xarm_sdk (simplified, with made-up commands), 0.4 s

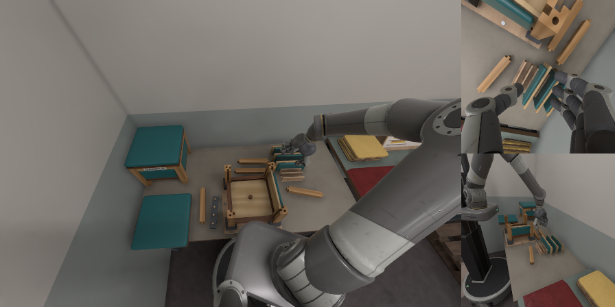R 580 17 247, 12 12 -99, 65 74 17, 56, tips 0 -41 176, 30 39 178, 0 39 178, -30 38 178. Base. Head 19 55. Camera 9 180 962, 55 18 -82, 32 -95 0
arm.set_servo_cartesian([579.7, 16.7, 247.0, 170.2, 0.3, 138.8])
arm.set_gripper_position(313)
arm.move_thumb(0.0, -40.8, 175.6)
arm.move_index(30.3, 38.8, 178.4)
arm.move_middle(0.0, 38.5, 178.3)
arm.move_ring(-30.3, 38.2, 178.2)
base.move(0.0, 0.0, 0.0)
head.move(18.6, 54.6)

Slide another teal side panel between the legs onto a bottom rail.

arm.set_servo_cartesian([628.2, -9.7, 209.1, 169.8, 0.3, 120.3])
arm.set_gripper_position(315)
arm.move_thumb(0.0, -41.0, 175.6)
arm.move_index(30.3, 38.9, 178.3)
arm.move_middle(0.0, 38.1, 178.2)
arm.move_ring(-30.3, 38.3, 178.1)
